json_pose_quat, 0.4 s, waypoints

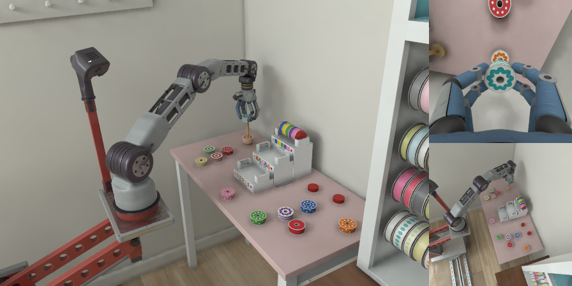R 975 315 152, -1 1 -100, -24 97 1, 38, tips 19 -27 146, 18 27 146, -18 27 146, -18 -29 146. Base. Camera 84 -1174 856, 38 81 -44, 89 -45 -6
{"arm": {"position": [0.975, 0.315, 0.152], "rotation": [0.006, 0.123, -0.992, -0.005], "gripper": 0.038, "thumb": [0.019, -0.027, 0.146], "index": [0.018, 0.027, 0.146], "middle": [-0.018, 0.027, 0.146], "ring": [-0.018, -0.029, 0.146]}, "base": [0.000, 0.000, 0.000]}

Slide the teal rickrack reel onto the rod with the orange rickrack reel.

{"arm": {"position": [0.974, 0.315, 0.109], "gripper": 0.024, "thumb": [0.019, -0.016, 0.143], "index": [0.019, 0.009, 0.140], "middle": [-0.017, 0.010, 0.141], "ring": [-0.017, -0.010, 0.140]}}
